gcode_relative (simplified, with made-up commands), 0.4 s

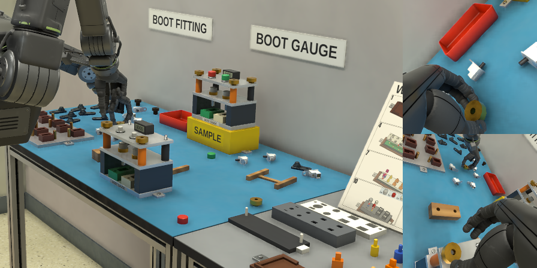R 347 35 174, 0 0 -100, 68 73 0, 38, tips 13 14 105, 20 65 106, 5 65 105, -9 34 55, -18 33 50. L 583 424 21, 0 0 -100, -100 -3 0, 22, tips 13 -22 104, 19 -57 105, 5 -56 105, -8 -34 52, -17 -33 47. Base. Camera -338 -1383 549, 54 80 -27, 83 -55 4

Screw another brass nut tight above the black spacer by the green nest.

T1 G91 G1 X0.1 Y0.6 Z0.2
T2 G91 G1 X-0.3 Y0.3 Z41.9 A0.0 B0.0 C0.0 S6.9
T2 M100 (ring) 0.1 -0.3 -2.2
T2 M100 (little) -0.5 0.0 -1.4
